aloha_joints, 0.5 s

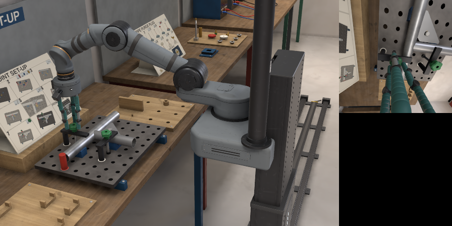R joints 2 -12 56 61 -21 75 26, 690 70 132, 0 0 -100, -62 -79 0, 37. Torso joints 860. Base. Camera -298 1267 917, 38 -81 -45, -91 -41 -4
[0.042, -0.202, 0.971, 1.065, -0.362, 1.308, 0.456, 0.29, 0.860, 0.000, 0.000, 0.000]

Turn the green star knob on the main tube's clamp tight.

[-0.078, -0.050, 0.966, 1.077, -0.368, 1.299, 1.530, 0.22, 0.860, 0.000, 0.000, 0.000]
